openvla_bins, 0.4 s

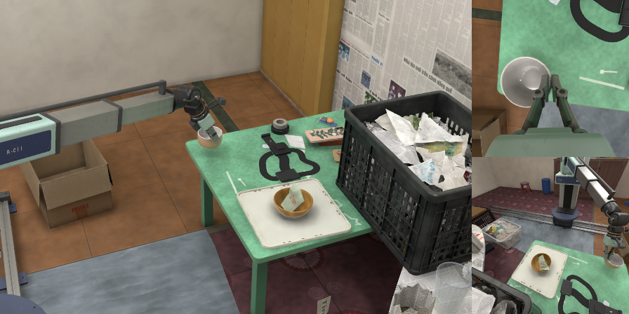R -77 -70 2147, 37 60 71, 52 49 -70, 5. Camera 1265, 1 -82 -57

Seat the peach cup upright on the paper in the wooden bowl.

176 153 74 128 144 140 0
